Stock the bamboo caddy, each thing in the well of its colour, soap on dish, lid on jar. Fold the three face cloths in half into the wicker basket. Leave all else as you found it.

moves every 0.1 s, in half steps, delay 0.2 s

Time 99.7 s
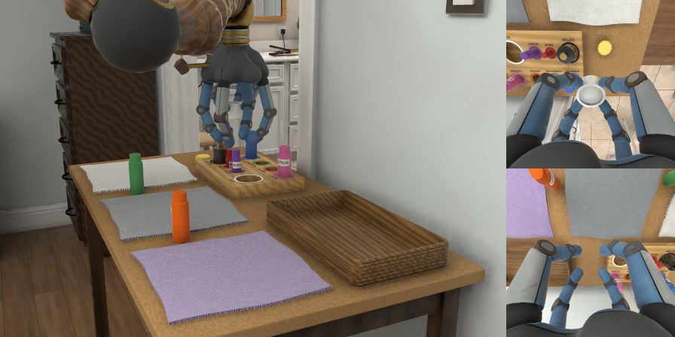C516 R490563526501600501535499594054t500463679i537500679m500537679r463500679e463506426 L487562621500600500406500535050t500535678i534501678m500465679r464500679e423495538

R455500437e471498443 L510498437e489498466
R455500437e465502444 L508498436e489496466
R453500436 L508498436e488496468
R455500437 L510498437e488494468
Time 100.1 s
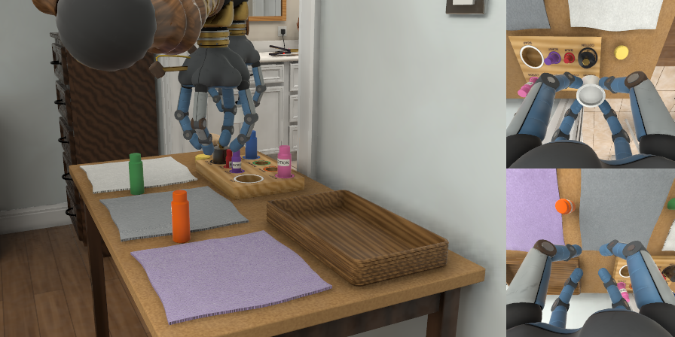C516 R481563512501600501535499594054t500463679i537500679m500537679r463500679e456505411 L490562607500600500406500535050t500535678i534500678m500465679r464500679e420495529

R457500438 L510498437e488494471
R459502442 L510498437e488494471
R464510450 L510498437498500499500e488494471
R468520458 L510498437e487494472
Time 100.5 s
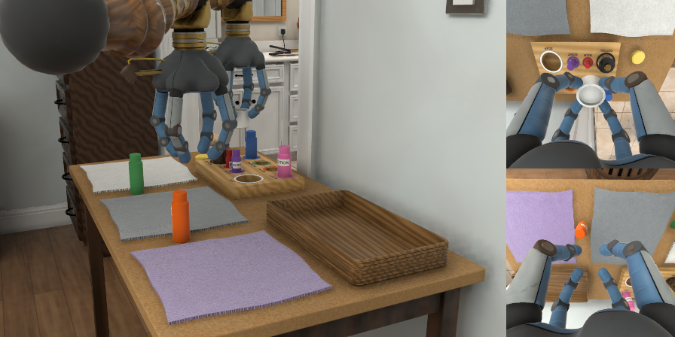C516 R472564498501600501535499594054t500463679i537500679m500537679r463500679e446504398 L493562592500600500406500535050t500535678i534500678m500465679r464500679e416494521

R480530472 L510498437e487492472
R490536486 L508498436e489492473
R495532497 L509502439e488494475
R496522502 L510508442e488494478
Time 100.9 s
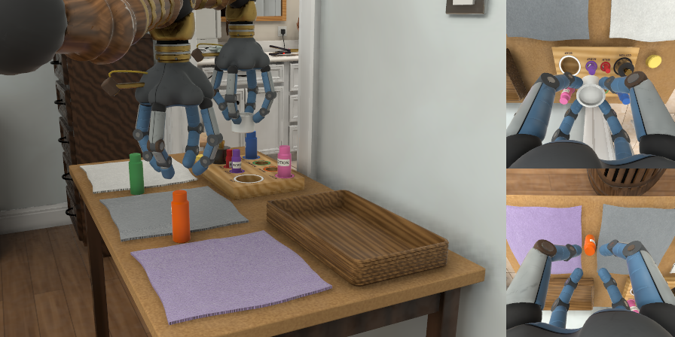C516 R468570492500600500535500594054t500463679i537500679m500537679r463500679e440504391 L495562578500600500406500535050t500535678i534500678m500465679r464500679e412493514

R498512503 L508520448
R497506501 L504534457
R497502501 L500546474
L499550487
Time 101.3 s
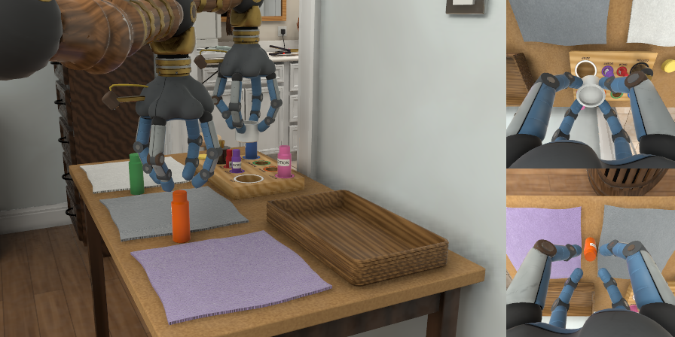C516 R467574492500600500535500594054t500463679i537500679m500537679r463500679e439505392 L498567566500600500406500535050t500535678i534500678m500465679r464500679e409493510

L498546496
L497542501e500510512
L496536502e502506511
L497528501
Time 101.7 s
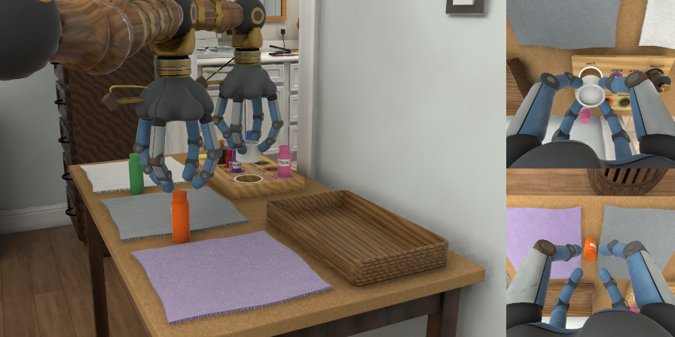C516 R467574492500600500535500594054t500463679i537500679m500537679r463500679e439505392 L498578565500600500406500534050t500535678i534500678m500465679r464500679e408497513

L497520501
L497514501
L497510501i482498492
L497504501
